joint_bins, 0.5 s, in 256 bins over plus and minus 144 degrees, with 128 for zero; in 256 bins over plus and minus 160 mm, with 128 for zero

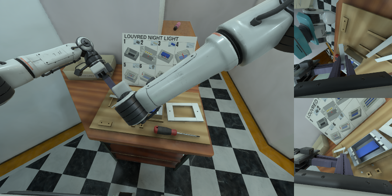R joints 114 -6 -121 109 -132 64 3, 487 108 929, 73 24 -64, -42 -58 -69, 2. L joints 82 35 -87 61 -50 94 -37, 482 140 916, -42 -58 -69, 73 23 -64, 17. Torso joints 332. Base. Head 4 48. Camera 149 5 1299, 67 4 -74, 6 -100 0

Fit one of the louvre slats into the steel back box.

128 128 128 128 128 128 128 1 128 128 128 128 128 128 128 57 128 128 128 128 128 128
